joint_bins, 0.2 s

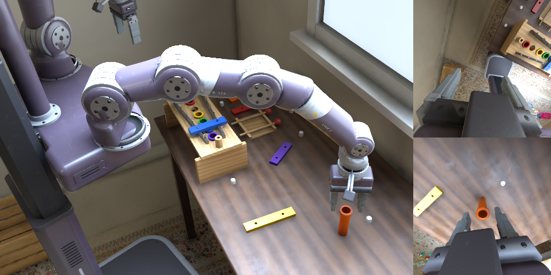R joints 40 76 11 48 0 44 -85, 467 -529 836, 0 0 -100, 71 -70 0, 56. L joints 24 5 28 113 0 34 -24, 345 311 1064, 0 0 -100, 0 -100 0, 94. Torso joints 793. Base. Camera -196 -965 1743, 40 64 -65, 80 -60 -10

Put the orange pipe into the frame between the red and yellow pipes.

128 133 128 125 128 127 128 153 128 128 128 128 128 128 128 255 128 128 128 128
